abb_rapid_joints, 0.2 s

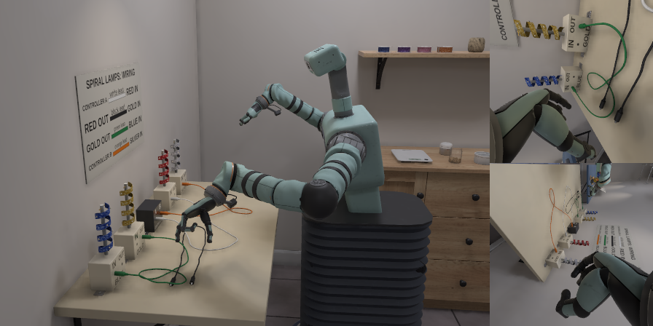R joints 2 75 39 116 120 -79 -44, 462 -420 244, 66 -21 -72, 30 95 0, 15, tips 14 20 91, 14 59 92, 5 36 62. L joints 31 84 -22 121 64 -106 67, 489 471 117, -5 65 -75, -100 -7 0, 49, tips 13 4 104, 13 -80 104, 5 -36 63. Torso joints 185. Base. Camera 225 1574 659, 11 -95 -28, -99 -11 0
T_ROB_R: MoveAbsJ [1.7,75.1,38.6,116.5,119.8,-79.5,-44.4], vmax, fine, tool0;
T_ROB_R: g_MoveTo 14.8;
T_ROB_R: Set_thumb [13.9,20.0,90.8];
T_ROB_R: Set_index [14.0,58.8,92.2];
T_ROB_R: Set_middle [5.4,36.1,62.0];
T_ROB_L: MoveAbsJ [30.9,83.8,-21.8,120.7,64.0,-105.9,66.9], vmax, fine, tool0;
T_ROB_L: g_MoveTo 49.5;
T_ROB_L: Set_thumb [12.9,3.7,104.1];
T_ROB_L: Set_index [13.0,-80.3,104.4];
T_ROB_L: Set_middle [5.3,-36.4,62.6];
Set_torso [185.4];
Set_base [0.0,0.0,0.0];

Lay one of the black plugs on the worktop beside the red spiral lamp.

T_ROB_R: Set_thumb [13.8,20.1,90.8];
T_ROB_R: Set_index [14.0,58.9,92.1];
T_ROB_R: Set_middle [5.4,36.2,62.1];
T_ROB_L: MoveAbsJ [28.0,83.2,-22.2,120.6,60.5,-102.4,67.3], vmax, fine, tool0;
T_ROB_L: g_MoveTo 33.3;
T_ROB_L: Set_thumb [12.9,-8.8,91.8];
T_ROB_L: Set_index [13.0,-69.1,92.1];
T_ROB_L: Set_middle [5.4,-36.2,62.6];
Set_base [0.2,-0.1,0.0];
